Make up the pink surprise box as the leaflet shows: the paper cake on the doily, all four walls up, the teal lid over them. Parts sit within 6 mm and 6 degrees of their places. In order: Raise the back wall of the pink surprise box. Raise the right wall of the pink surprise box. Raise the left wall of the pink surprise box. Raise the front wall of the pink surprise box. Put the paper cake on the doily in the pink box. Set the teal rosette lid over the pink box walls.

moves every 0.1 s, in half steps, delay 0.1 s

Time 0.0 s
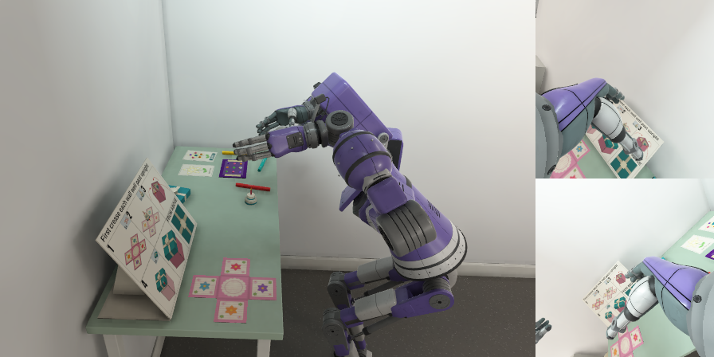C530 R512616538459523412413519545096t515488623i521606624m504606625r487607622e552649626 L495600473424537553559505581096t515512623i521394624m504394625r487393622e577616407

hold
R500496500 L500496500
R501484499e490498487 L503484500e503484500
R503468500e487492479 L504468499e506468500
R503454500e488480478 L501454499e508456500
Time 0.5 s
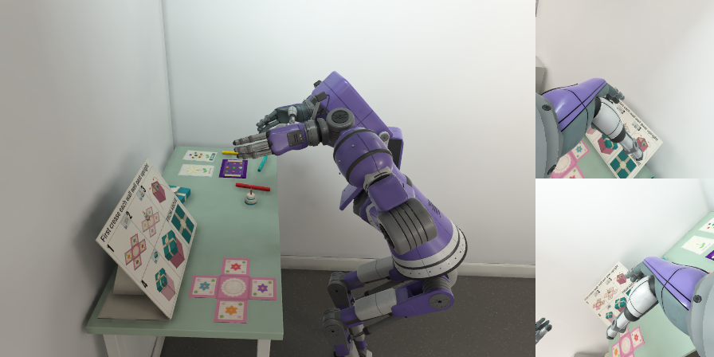C530 R512614538459523412413519545096t515488623i521606624m504606625r487607622e551649624 L496597473424537553559505581096t515512623i521394624m504394625r487393622e577614407

R500448500501500501500e490470479 L500448500e510450504
R500450500e493468482 L501450501e510452504
R500462500e497472489 L500462500501500501500e507460501
R500464500e500474492 L500466500e506462500
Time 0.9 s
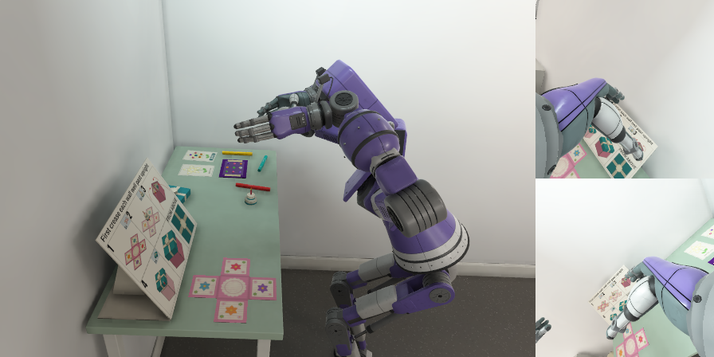C530 R513603538459523412413518545096t515488623i521606624m504606625r487607622e549643620 L496586473424537553559505581096t515512623i521394624m504394625r487393622e579604408

R500462500e498472490 L500462500e506460500
R500462500e498472490 L500460500e504458501
R500462500e500470489 L500460500e506458500
R499462499e500470489 L500462500e506456500
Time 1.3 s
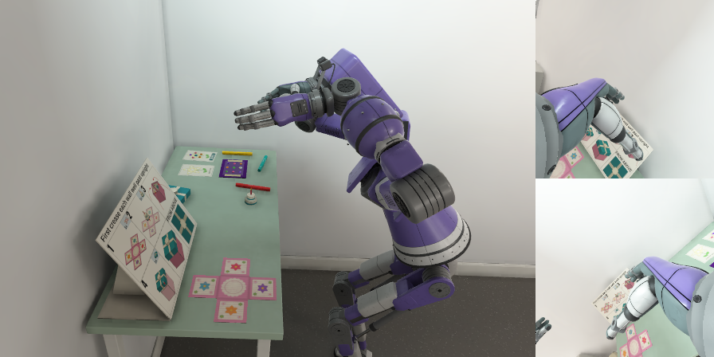C530 R513595538459523412413518545096t515488623i521606624m504606625r487607622e549636618 L496578473423536553558505581096t515512623i521394624m504394625r487393622e580595408

R499458499e498470487 L500460500e506454500
R497464500e501476487 L497466500e503456500
R499478501499500499500e503488489 L497478500499500499500e501462499
R499494501e500504489 L496494501
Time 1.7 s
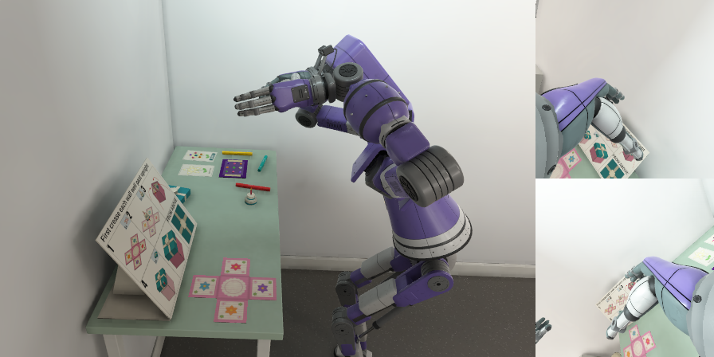C530 R512587538459523412413518545096t515488623i521606624m504606625r487607622e549630615 L496570473424536553559505581096t515512623i521394624m504394625r487393622e582585408

R497502500
hold
hold
hold
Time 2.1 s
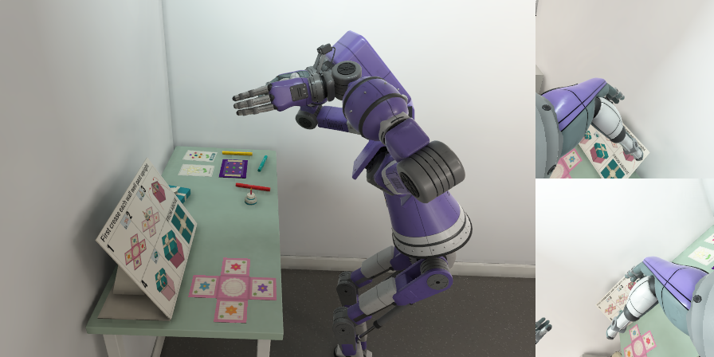C530 R512587538459523412413519545096t515488623i521606624m504606625r487607622e549631614 L495570473424537553559505581096t515512623i521394624m504394625r487393622e581583408

hold
L499500499
L496504496497502497500
L493510493493504496500
L490518490491506494500
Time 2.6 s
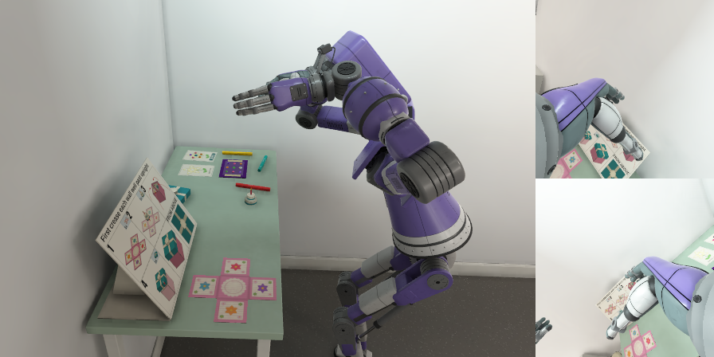C530 R512587538459523412413519545096t515488623i521606624m504606625r487607622e549631614 L495571473424538553559505581096t515512623i521394624m504394625r487393622e581583408

L486524489490510493500
L481530487486512492500
L480536486482516490500
L479542485480518489500e487534487
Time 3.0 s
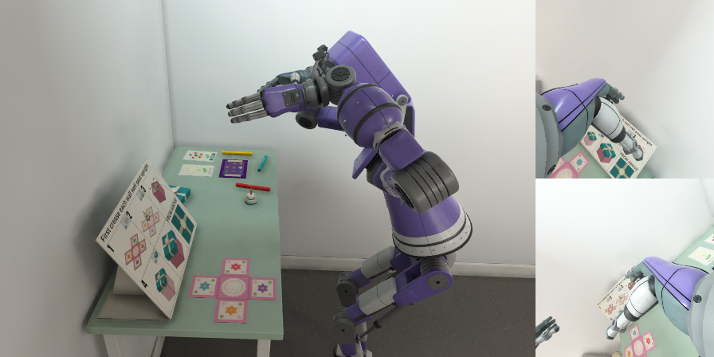C530 R512587538459523412413519545096t515488623i521606624m504606625r487607622e549631614 L492576470430546554565509576096t515512623i521394624m504394625r487393622e579588406

L474550486479522488500
L474556489476526488500
L472564492474530489500e474552489
L472572497472534492500e476554490
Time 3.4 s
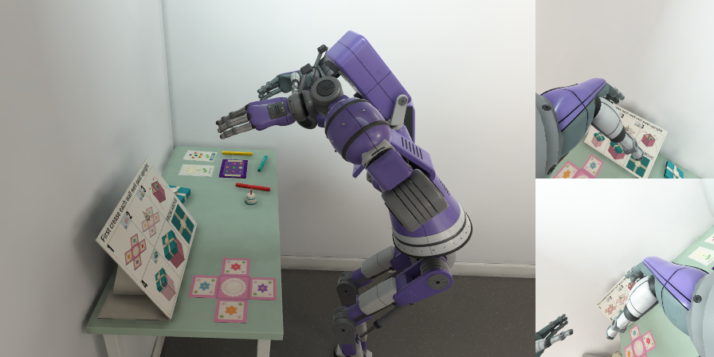C530 R512587538459523412413519545096t515488623i521606624m504606625r487607622e549631614 L487587467444561556577513562096t515512623i521394624m504394625r487393622e574597403

L472576503470538493500e469556495
L472578509470542496500e463564498
L473584516469546498500e462566502
L473586524470550502500e463564506
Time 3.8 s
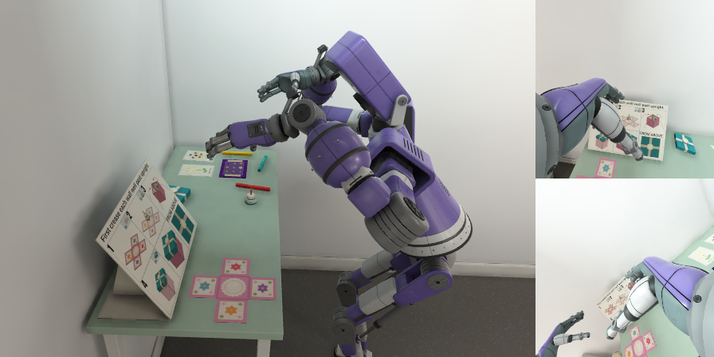C530 R512587538459523412413519545096t515488623i521606624m504606625r487607622e549631614 L482604468464576554592520534096t515512623i521394624m504394625r487393622e568610401

L476588533470552505500e460564509
L479588541470554510500e459566516
L481586551472558514500e456564522
L482590558472558517500e454562527
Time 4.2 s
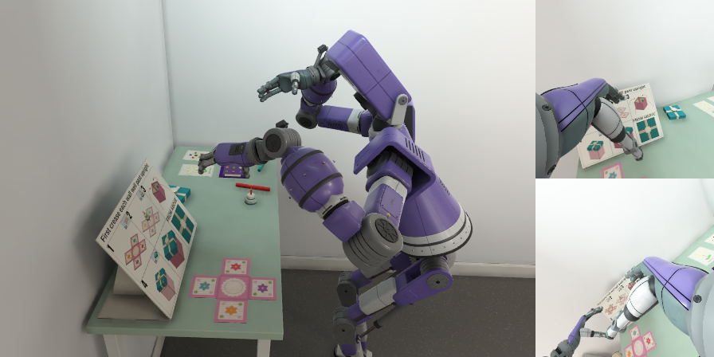C530 R512587538459523412413519545096t515488623i521606624m504606625r487607622e549631614 L477626476483587546595527485096t515512623i521394624m504394625r487393622e556628405

L484584565475558523500e456560530
L488578572478558526500e458556534
L494574578481558529500e459552539
L497570581482554530500e462550541
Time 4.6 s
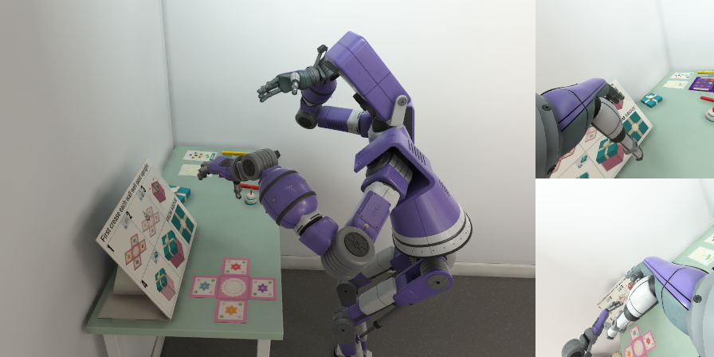C530 R512587538459523412413519545096t515488623i521606624m504606625r487607622e549631614 L474642488486592537578534447096t515512623i521394624m504394625r487393622e549637410

L500564583485552533500e464546543
L502556581486550534500e467538543
L507552582488548533500e468536544
L509544579490544533500e471530541
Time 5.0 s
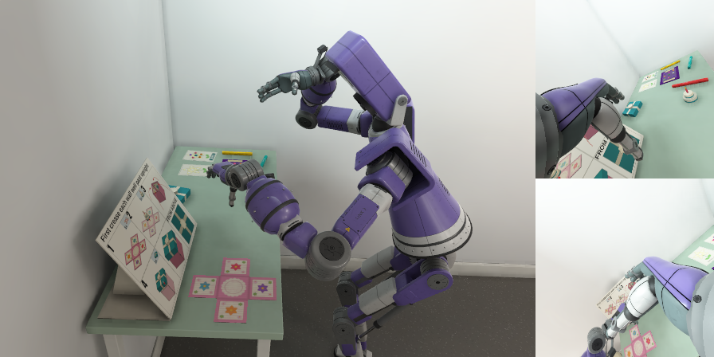C530 R512587538459523412413519545096t515488623i521606624m504606625r487607622e549631614 L474657506478592533541539418096t515512623i521394624m504394625r487393622e541647420

L511538575495540531500e475526540
L514532569495536528500e478522537
L513528563496532527500e482520536
L512524554496526524500e485516530
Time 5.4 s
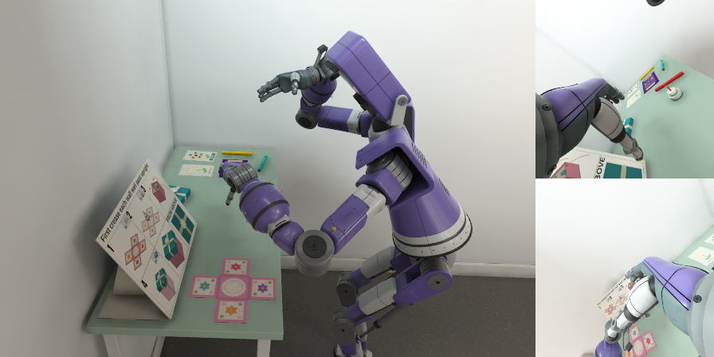C530 R512587538459523412413519545096t515488623i521606624m504606625r487607622e549631614 L476665523468587536505540408096t515512623i521394624m504394625r487393622e535653429

L512518548499522521500e486512526
L512514539499520518500e489510523
L509510528499514513500e492506517
L504506518500508508500
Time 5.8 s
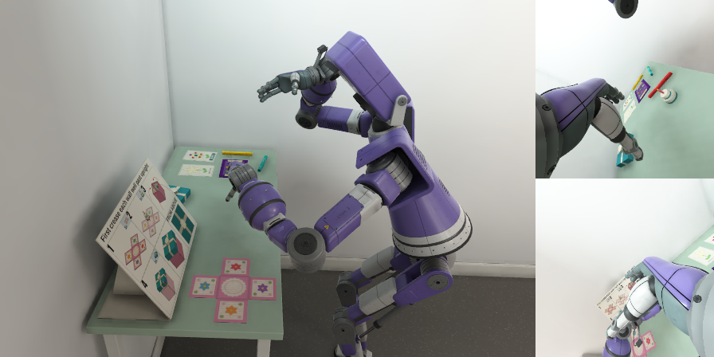C530 R512587538459523412413519545096t515488623i521606624m504606625r487607622e549631614 L478669533461582541482537409096t515512623i521394624m504394625r487393622e532656435

L503504511
L500500503499502501500
hold
L501498499500500500500
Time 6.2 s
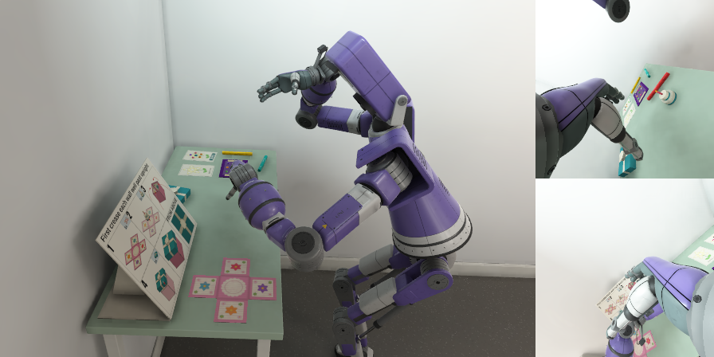C530 R512587538459523412413519545096t515488623i521606624m504606625r487607622e549631614 L479670536459581542477536410096t515512623i521394624m504394625r487393622e531657436

L501500499
hold
B498503502
B496508505
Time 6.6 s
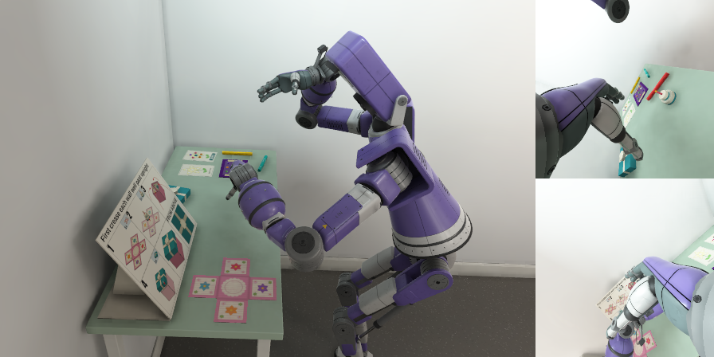C530 R512587538459523412413519545096t515488623i521606624m504606625r487607622e549631614 L479670536459581542477536410096t515512623i521394624m504394625r487393622e531657436

B494513508
B492518510
B490522512
B489525514
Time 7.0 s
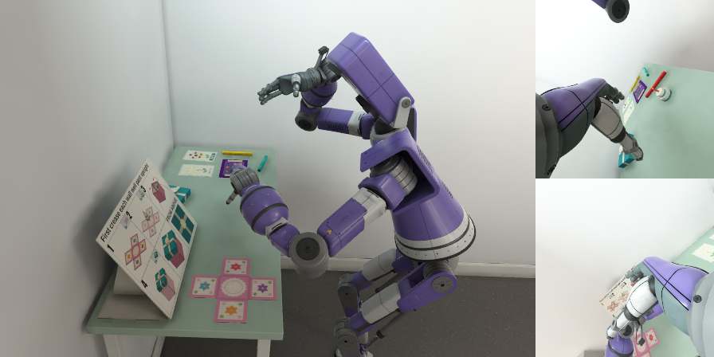C530 R513587530461523411412519543096t515488623i521606624m504606625r487607622e548631607 L480670528458581541479535409096t515512623i521394624m504394625r487393622e534657429

B487528517
B485531519
B484533520
B483535520
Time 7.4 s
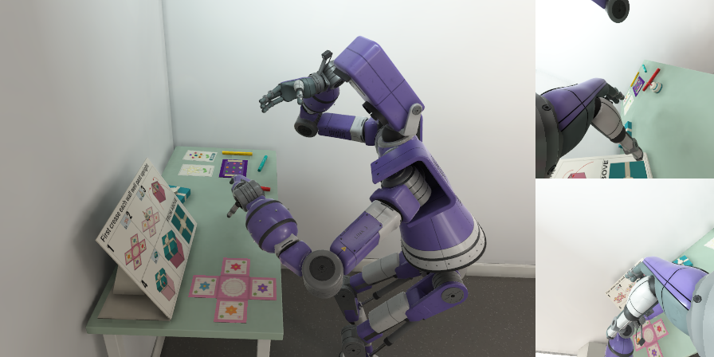C530 R515587512466523409410519539096t515488623i521606624m504606625r487607622e546631590 L482670508456581539483536408096t515512623i521394624m504394625r487393622e541657412

B482537522
B482537522
B482537522
B483536521
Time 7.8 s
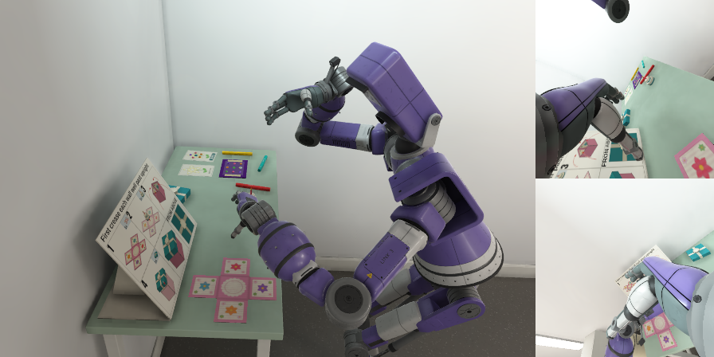C530 R519587488472523407408519533096t515488623i521606624m504606625r487607622e545631568 L486670482454581536489536407096t515512623i521394624m504394625r487393622e552657390

B483536521
B484534521
B485531519
B486529517
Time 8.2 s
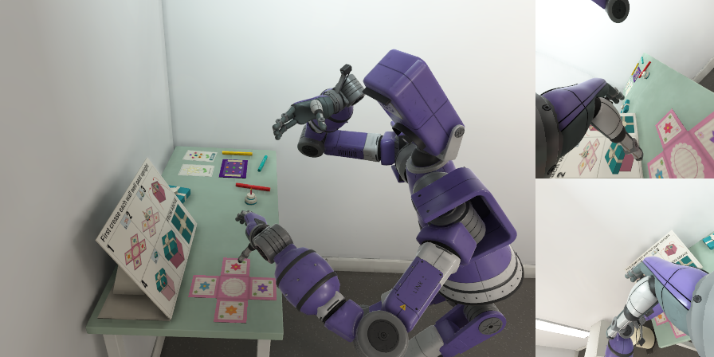C530 R525587464477523405406519527096t515488623i521606624m504606625r487607622e546631547 L493670456452581534495536407096t515512623i521394624m504394625r487393622e564657370

B488526515
B490522513
L499500501 B492518511
B494513508
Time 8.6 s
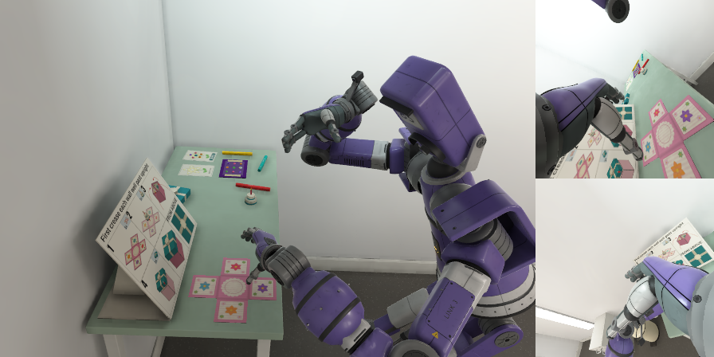C530 R530587448482523404404519523096t515488623i521606624m504606625r487607622e547631531 L498670438450581531499536407096t515512623i521394624m504394625r487393622e573657355

B496509505
hold
hold
R499500504
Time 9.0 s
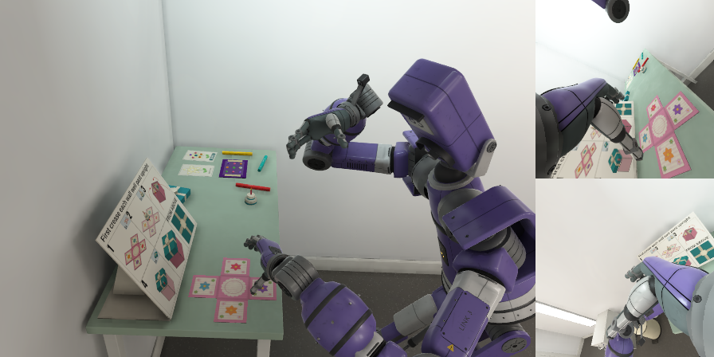C530 R532587442483523404404519521096t515488623i521606624m504606625r487607622e548631525 L500670432450581530501536407096t515512623i521394624m504394625r487393622e577657349

hold
hold
hold
hold
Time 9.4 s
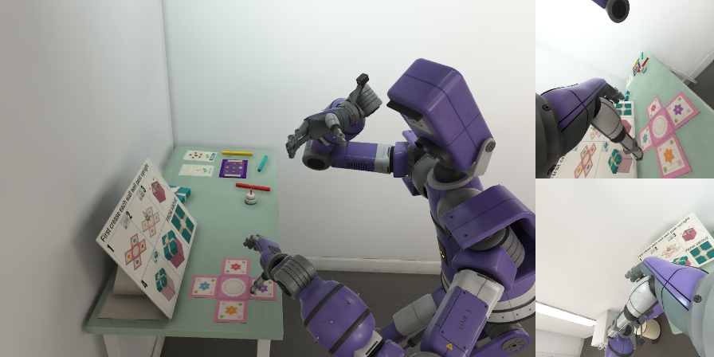C530 R532587443483523404404519521096t515488623i521606624m504606625r487607622e548631526 L500670432450581530501536407096t515512623i521394624m504394625r487393622e577657350

hold
Lm500503500
Li498500500m500520498r500513502
Li496500500m500547483r501546492
Li495500500m502555459r502561468
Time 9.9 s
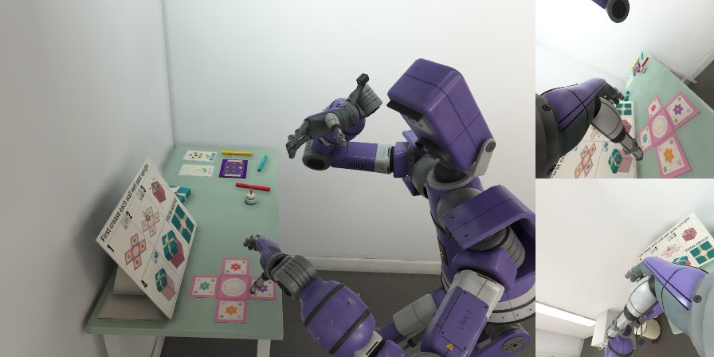C530 R532587442483523404404519521096t515488623i521606624m504606625r487607622e548631525 L500670432450581530501536407096t515512623i521394624m504401625r487396622e577657350

Lm502538455r502548450
Li498500500m502514468r502520459
Lr501504479
Lr501501493
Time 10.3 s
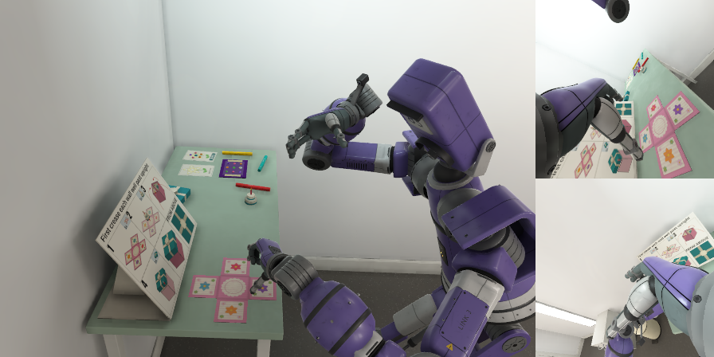C530 R532587443483523404404519521096t515488623i521606624m504606625r487607622e548631525 L500670432450581530501536407071t515512623i516396624m506456578r490460576e577657350

Lr500500495
Rm500497500 Lr500499496
Ri498500500m500480498r500487501
Ri496500500m500453483r500460494
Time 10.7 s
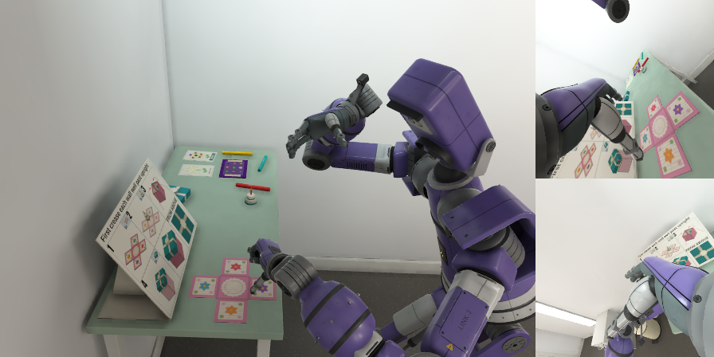C530 R532587443483523404404519521096t515488623i521606624m504606625r487607622e548631525 L500670432450581530501536407072t515512623i515394624m506456574r490460567e577657350

Ri495500500m502445459r502440468
Rm503462455r503450451
Ri498500500m502486468r503477454
hold
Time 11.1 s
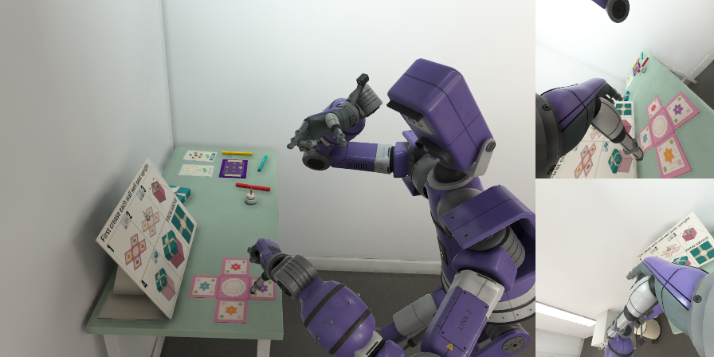C530 R532587443483523404404519521073t515488623i516605624m506546587r489544591e548631525 L500670432450581530501536407072t515512623i515394624m506456574r490460566e577657350

hold
R487524504504496504500t500501500i500499500 L499500507t500499500i500501500
R473550507510492510500t500506501i500493501r500500499 L497500514t500494502i500506502
R458574512516488515500t500511501i500488501 L495502520t500489501i500511501
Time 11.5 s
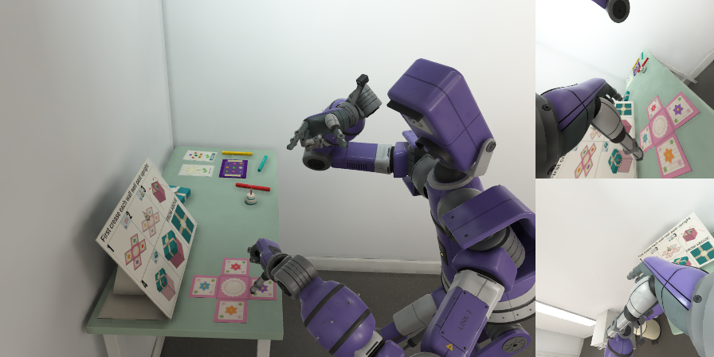C530 R531588443484524404404518520071t515488623i515605624m506544574r490540567e548633526 L500670433450581530501536407071t515512623i515395624m506456574r490460566e576657350

R451584513517484520500t500514500i500485497 L495504523t500485501i500515501
R449592515520482522500t500513496i500486491 L496506524i500512500
R449592515520482522500t500512489i500493493 L496508524t500490500i500510500
R451592513520482522500t500505493i500496492 L496510521t500488500i500512500
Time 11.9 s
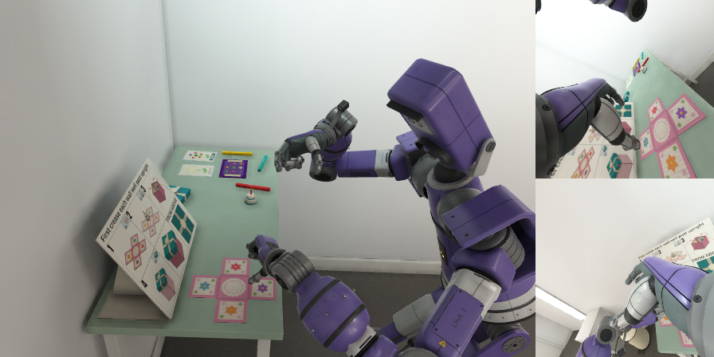C530 R521606445491535407401502510046t515504623i516586621m506544574r490540566e557648535 L499671437450581530501536407049t515497625i515411625m506456574r490460566e574658353

R448594513523482522500t499502495 L496512521t500488500i500511500
R451590513523482522500t500502499i500498500 L496514521t500490500i500511500
R452588512521482524500t498502497i500500499e529516522 L496516518t500491500i500512500
R452586512521482524500t500501497 L497518517500502500500t500491500i500512500
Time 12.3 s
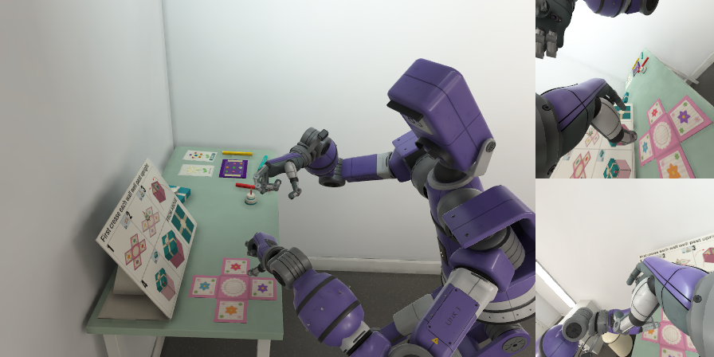C530 R510627448497548413401485495038t515510615i516582614m506544574r490540566e565657541 L498673442450581530501536407029t515484625i515424626m506456574r490460566e572660356

R455582512523482525500 L497518517t500490500i500513500
R456580510524480524500 L496520516t500489500i500506500
R456578510524480524500i499500500 L497520514t500497499i500503499
R458574509523482525500 L497520514t500492498i501511497m500500499r500500499
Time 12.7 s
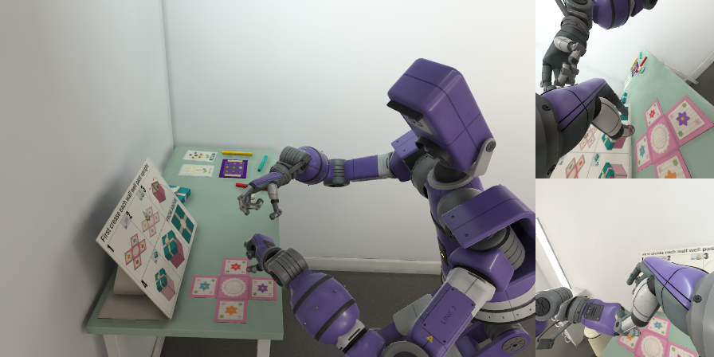C530 R501645451499562421407470478036t515511612i516582613m506544574r490540566e569659544 L497677446450581531500536407010t515472625i516439626m506456574r490460566e571662359

R460572509523482525500 L497522511t500498500i500502500m499500500r499500500
R463568509521480524500 L497522511t500497501m500500501r499500500
R465564507521480524500 L497522511t500501501i500497501m500500501r500500501
R465562507523482525500 L499522510t500492497i501507497m500500498r501500499
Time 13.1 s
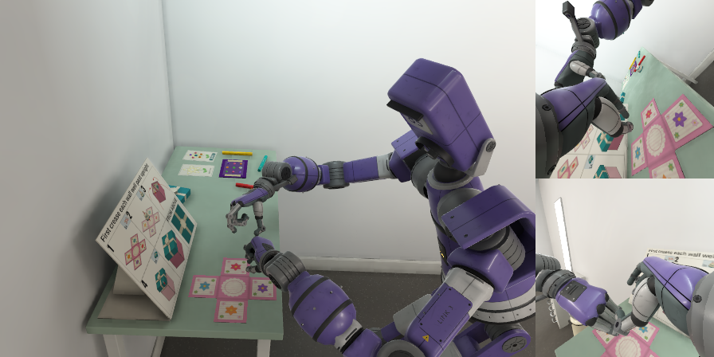C530 R492661454498574432418460459037t515511612i515582613m506544574r490540566e567660541 L497682448450581531500536407003t515468624i516443625m506456574r489460566e571664361

R468560507524482524500 L499524507t500498500i500499500m500500499r501500500
R470558507524482524500 L499524507
R472554506524482524500 L497524509m500500501
R473552505523480525500 L499524507t500501500
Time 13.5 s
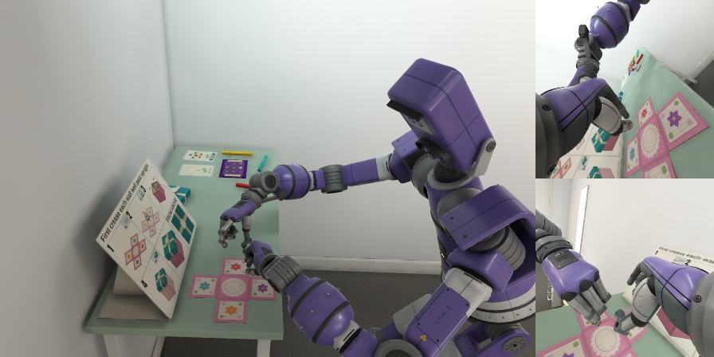C530 R485675456492583445433455441037t515511612i515582613m506544574r490540566e564662536 L496687450450581531500536407000t515465624i516443625m506456574r490460566e571666363

R473550505523480525500 L500524506
R475548506523482522500 L500522506
R475546506521484521500 L499520507
R477544506514490514500 L499516504
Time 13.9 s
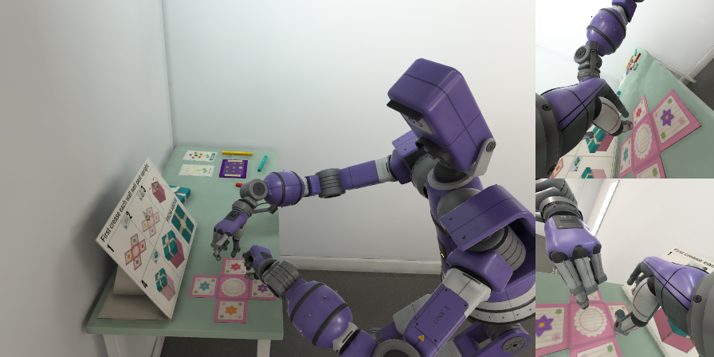C530 R478686457484589458451456425037t515511612i515582613m506544574r490540566e561662529 L496692452450581531500536407002t515466624i516442625m506456574r490460566e572668365

R479538504506496506500 L499510501
R486524503501498501500 L500506500
R493510501
L501502501
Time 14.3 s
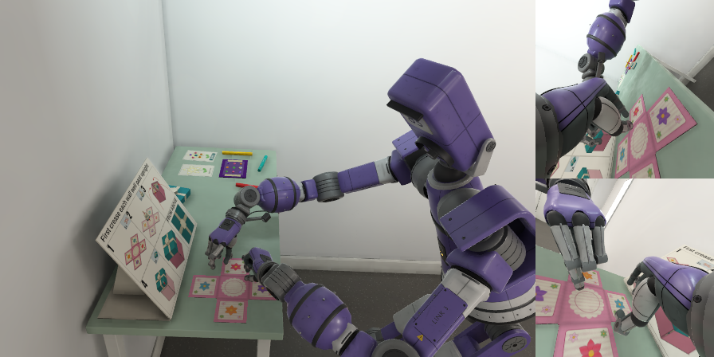C530 R474694458481591463457458420037t515511612i515582613m506544574r490540566e559663524 L496694452450581531500536407002t515466624i516442625m506456574r490460566e572669366

R499500501
L500502500
hold
hold
hold
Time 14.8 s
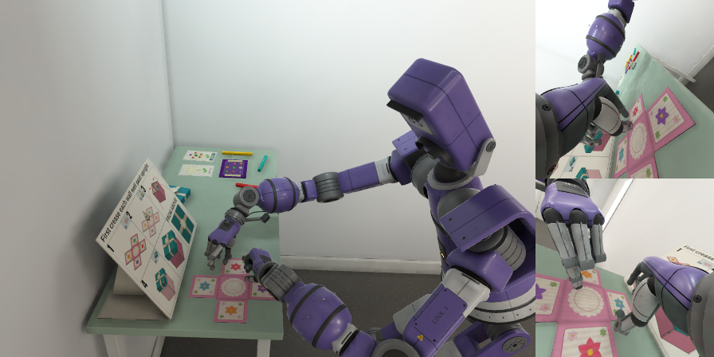C530 R474695458481591463457458420037t515511612i515582613m506544574r490540566e559662524 L496695452450581531500536407002t515466624i516442625m506456574r490460566e572669366

R499500501 L494514503
L492530506
R496502501 L494538506
L497534503
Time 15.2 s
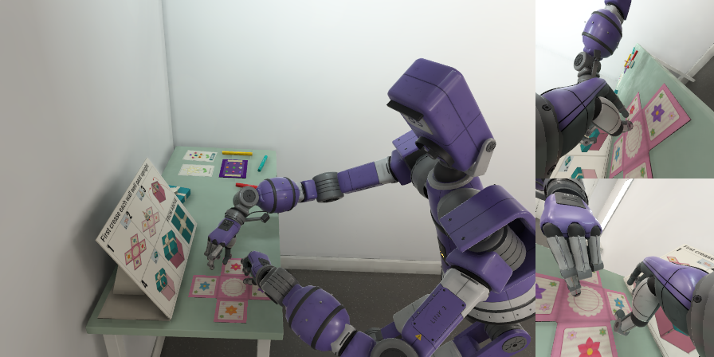C530 R473695459481591463457458420037t515511612i515582613m506544574r490540566e559662524 L495699453450581531500536407002t515466624i516442625m506456574r490460566e572670368

R496500499 L499528499
R494500500 L501520499
L510512501
R496502501 L521510501
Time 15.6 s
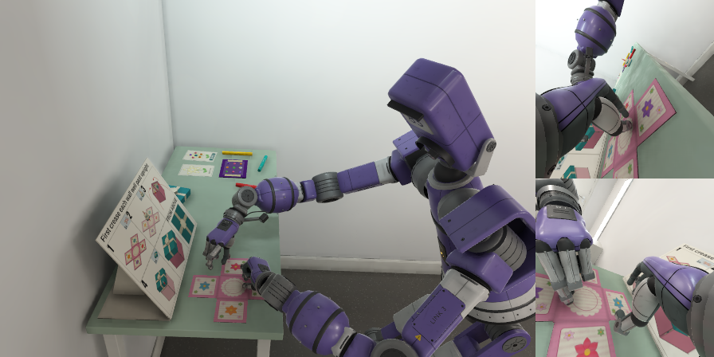C530 R472695459480591463457458420037t515511612i515582613m506544574r490540566e558662523 L495704453450581531500536407000t513464623i516442625m506456574r490460566e573672369

R494502500 L538508501t504503501
R494502500 L551506499e527504470
L561506501t506505502e531504469
R496500501 L558506501t507505502e532506473
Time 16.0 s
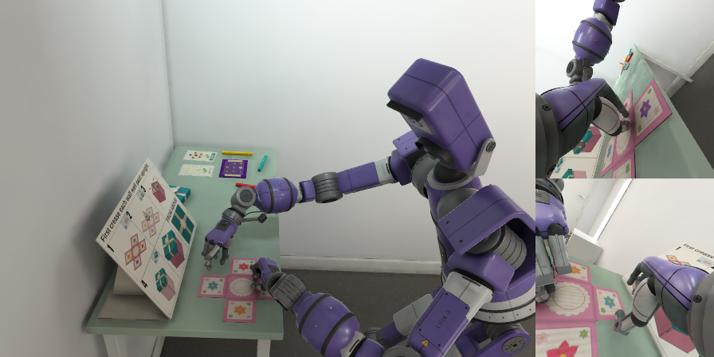C530 R471695459481591463457458420037t515511612i515582613m506544574r490540566e558662522 L503704453449581531500536407000t511463623i516442625m506456574r490460566e577673365

R493500501 L544506501t508506502e524506481
R494502500 L531508500t508506502
R494502500 L516506498500500497500t509506502
R496500501 L506504500t510506502
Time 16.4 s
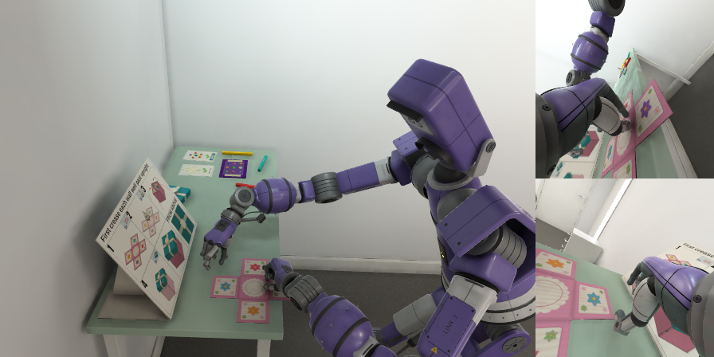C530 R470695459481591463457458420037t515511612i515582613m506544574r490540566e557661521 L511704453449580531500536407000t512464624i516442625m506456574r490460566e582674361

R496502501 L504502504t510507502
R494502500 L504500507
L504496504
L503492503
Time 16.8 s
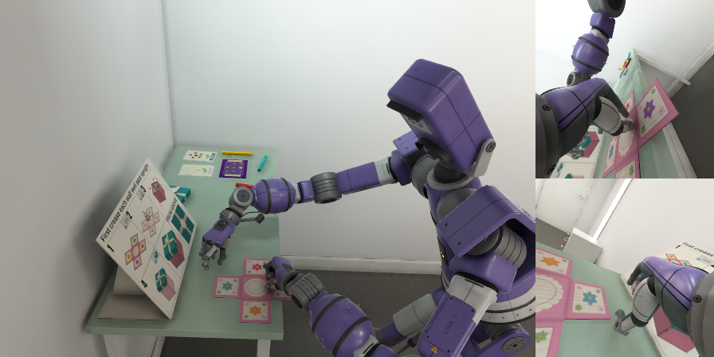C530 R469696459481591463457458420037t515511612i515582613m506544574r490540566e556661520 L511703454450581531500536407003t516466625i516442625m506456574r490460566e582674361

L501492501
R499500501 L500494500t502503501
L500496500t500501500
Lt498499500
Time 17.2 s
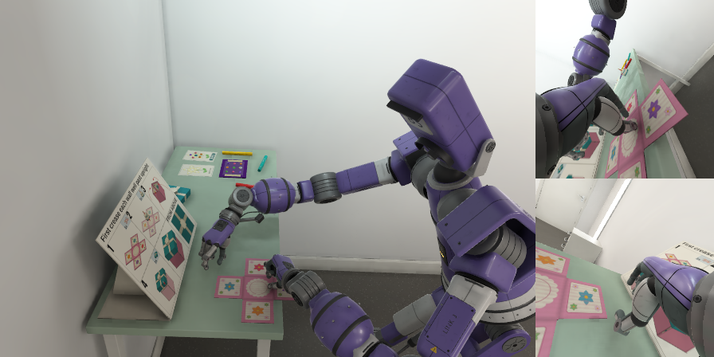C530 R469696459481591463457458420037t515511612i515582613m506544574r490540566e556661520 L511701454450581531500536407007t521470626i516442625m506456574r490460566e581674361

Lt495496499
Lt495496499
Lt496497499
hold
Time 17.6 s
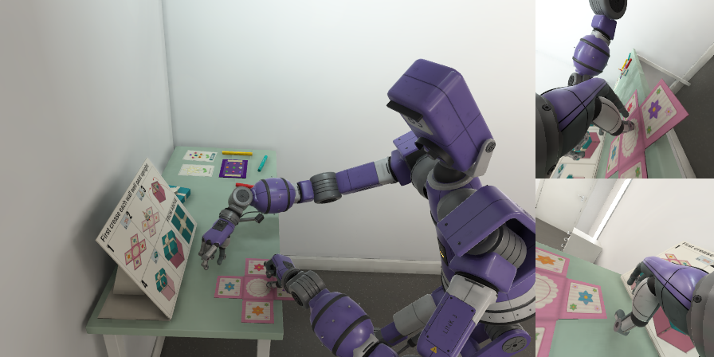C530 R469696459481591463457458420037t515511612i515582613m506544574r490540566e556661520 L511701454450581531500536407003t516467625i516442625m506456574r490460566e581674361

R500502500 L501498501
L511496500503502494500
R503504500 L527496498506504489500
R504506501 L540494497507508482500
R504506501 L548494497510510479500
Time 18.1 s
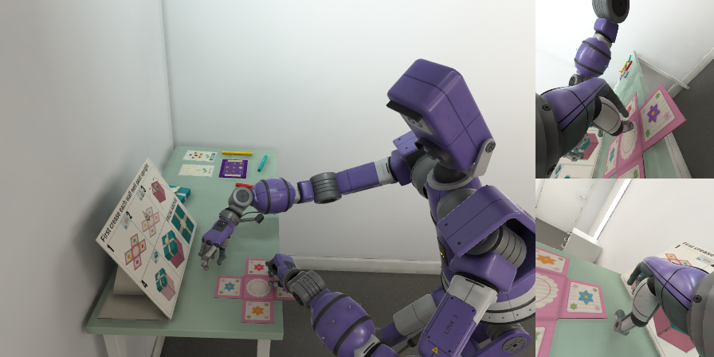C530 R469696459481591463457458420037t515511612i515582613m506544574r490540566e556661520 L514701454454582533501538407002t515466624i516442625m506456574r490460566e582674360

R503506500 L551492497511510477500
R503508500 L551494497510512476500
R503506500 L545494497508510480500
R503506500 L537496500507508484500
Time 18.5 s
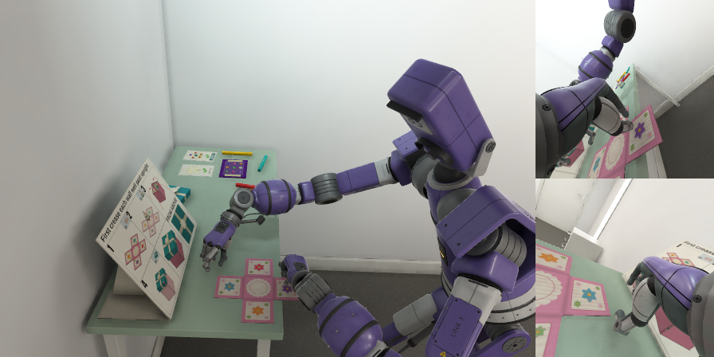C530 R470698459481591463457458420037t515511612i515582613m506544574r490540566e557662520 L526699454471586542500544410002t515466624i516442625m506456574r490460566e585672356

R501514501 L521508498504506490500
R501522501 L508522500
R500522500 L500526500
R500520500 L499522501
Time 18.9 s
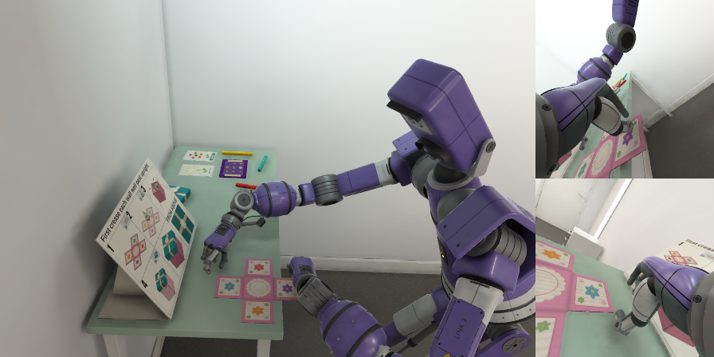C530 R471701460481591463457458420037t515511612i515582613m506544574r490540566e558663519 L531702454479586546500547412002t515466624i516442625m506456574r490460566e587673356

R500512500 L500516500
R500508500 L501514499
R500504500 L500508500
L500506500
